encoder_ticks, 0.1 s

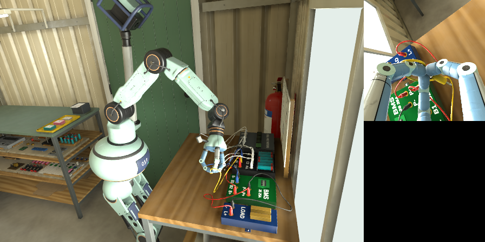R joints 7 35 95 -56 52 -82, 523 -233 140, 2 -68 -74, -42 67 -62, 0, tips 0 -5 134, 8 6 134, -8 4 132. Torso joints 299. Base. Camera 714 -1019 711, -33 86 -39, 94 32 -9
2126,2451,3133,1406,2645,1117,0,0,-5,134,8,6,134,-8,4,132,299,0,0,2048

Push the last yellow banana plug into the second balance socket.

2068,2495,3156,1165,2673,1381,0,0,-1,130,1,1,129,-3,2,129,299,0,0,2048
